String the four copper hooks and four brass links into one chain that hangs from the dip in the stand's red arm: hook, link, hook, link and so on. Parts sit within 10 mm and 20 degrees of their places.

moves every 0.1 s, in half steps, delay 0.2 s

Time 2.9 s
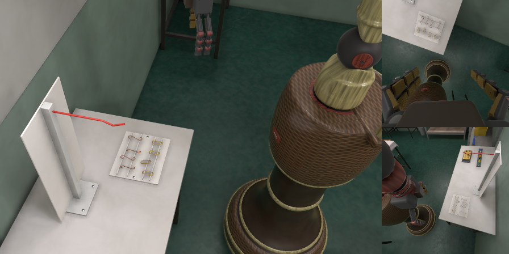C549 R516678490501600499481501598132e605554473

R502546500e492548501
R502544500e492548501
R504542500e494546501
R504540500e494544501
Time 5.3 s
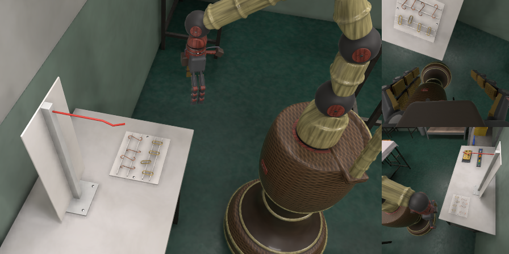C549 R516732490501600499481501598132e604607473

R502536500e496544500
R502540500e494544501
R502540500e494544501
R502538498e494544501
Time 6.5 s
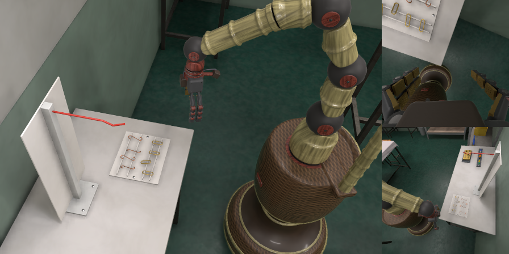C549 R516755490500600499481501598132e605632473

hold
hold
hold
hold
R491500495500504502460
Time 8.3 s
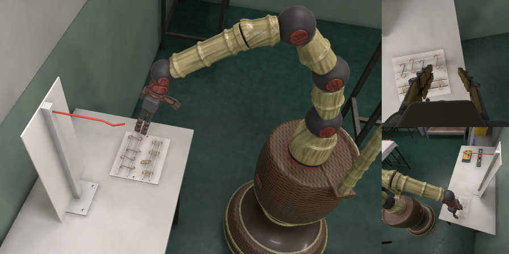C549 R472760474475596509535500594066e582643467

R479532493501518512461
R492534497501514510500
R500528500501510508500
R502516500501506506500
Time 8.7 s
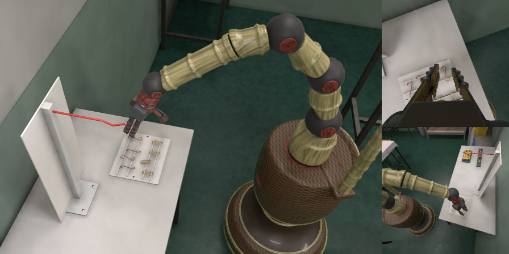C549 R463766471469594514550503587030e576648465

R502506502500504504500
hold
hold
hold
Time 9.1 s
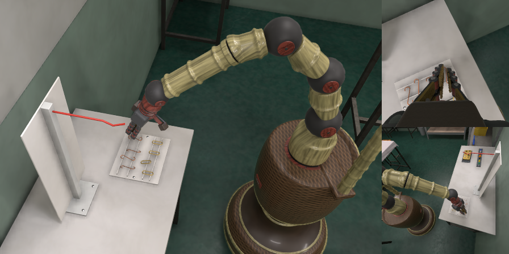C549 R463770471466592517554505584009e575649464

hold
hold
R504494502
hold
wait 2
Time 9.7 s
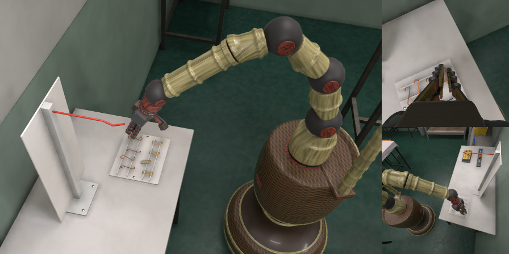C549 R463770471466592516554505584008e575649464

R502500500
R502504500
R504510500500500498500
R504514500
R502516500
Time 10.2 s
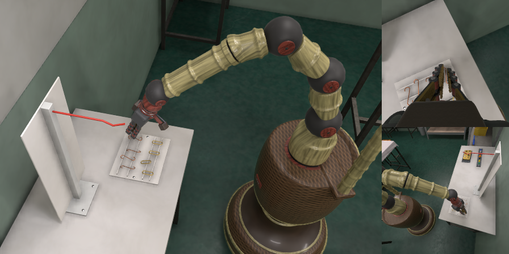C549 R463771471466592516554505584009e575649464

R502516500
R502510500
R502506500
hold
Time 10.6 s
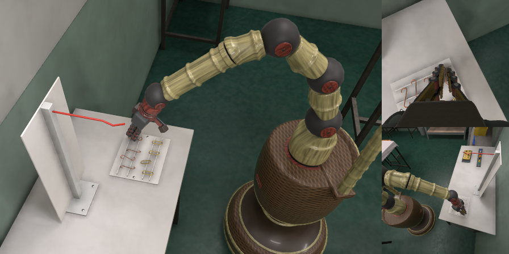C549 R463774471467593517554505584008e573650464

hold
R502500502500500500492
hold
hold
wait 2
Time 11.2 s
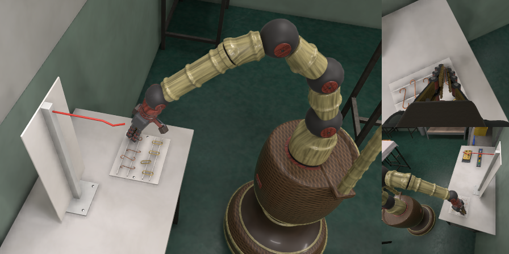C549 R463775471466593516554505584008e573651464

R504498502
hold
hold
hold
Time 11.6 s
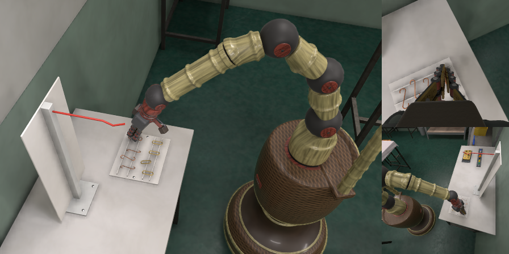C549 R463775471466593516554505584001e573651464

hold
hold
R502488500
R502476500
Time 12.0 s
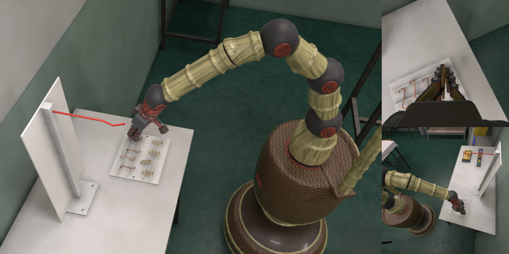C549 R463775471466593517554505584000e573651464

R502458496502496500500
R505450493504492500500
R506450485508484499500
R509452479512476499500
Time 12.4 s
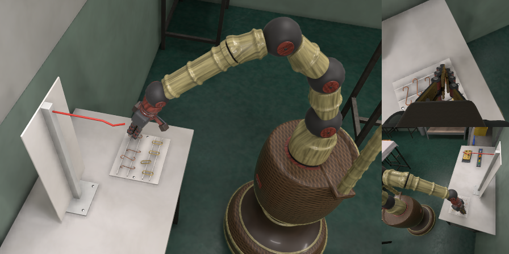C549 R463770471466593517553504585000e575649464

R510454471516468500500
R512454465518464498500
R513456463520464498500
R513456463518464498500
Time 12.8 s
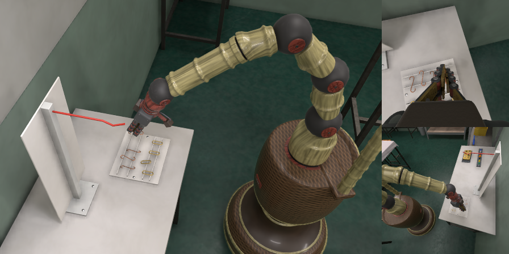C549 R464762467464591518540498592000e580645462

R512458465518464498500
R512456467520462498500
R512456465520464500500
R512454465520464500500
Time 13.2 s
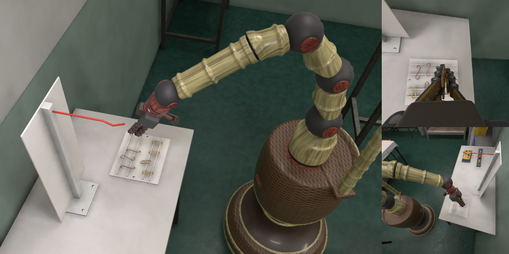C549 R467754459459589521515484598000e586642459

R512454465520464498500
R512454465522464499500
R512456465522466499500
R512458465522466501500
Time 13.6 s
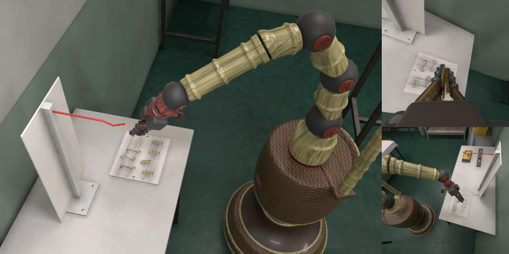C549 R469744451454586523487468594000e593639457

R512456465522464501500
R512454465522464499500
R512454465522466499500
R512454465524466501500
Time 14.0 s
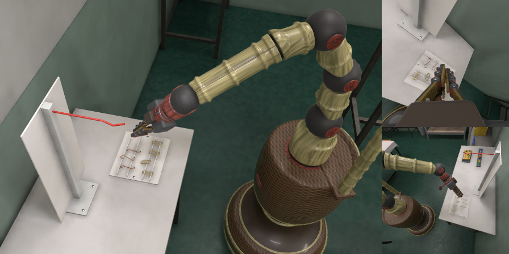C549 R471736443448582524465454581000e599636456

R514456465524466501500
R514454465524468501500
R512454465524468501500
R513454463526468501500
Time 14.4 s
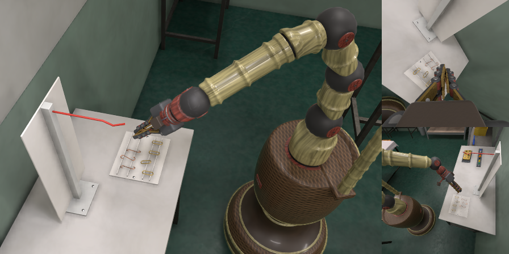C549 R474728436442578524448442562000e604634455

R512454465526468501500
R513452463526468501500
R512452465526468501500
R512454465528468501500
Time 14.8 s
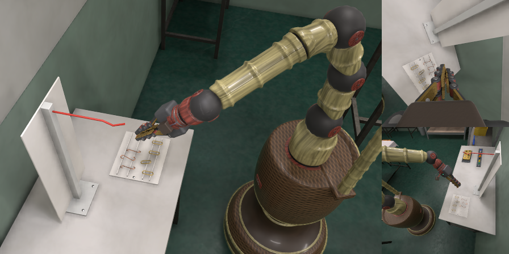C549 R476719428436573524437432537000e609633454

R513454463528468503500
R513452463528470503500
R515452464528470503500
R515452464530470504500
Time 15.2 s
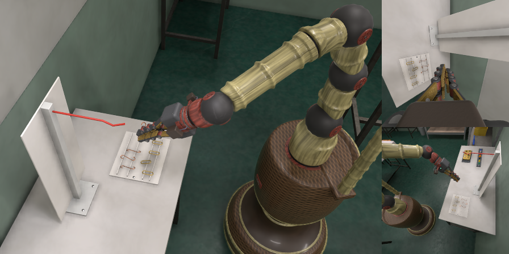C549 R478711421431568523432427512000e613631454

R515454464530470504500
R513452463530472504500
R513452463530472506500
R513450461530472506500
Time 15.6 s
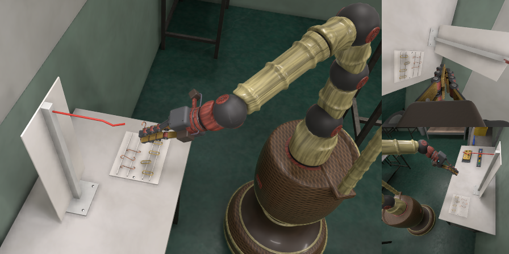C549 R481701412424561521435427479000e617630455

R515452464530472506500
R515450464532474506500
R513450463532474506500
R513450461532474506500
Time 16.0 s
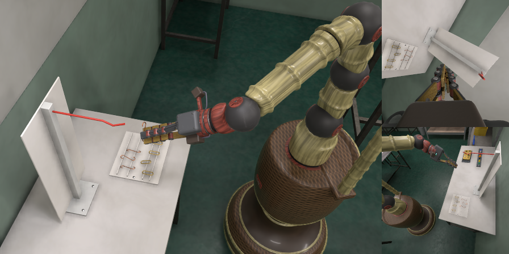C549 R483692404418554518444432452000e620630455

R508454465531476508500
R503458472531476508500
R492464481529478508500
R481470490527478507500
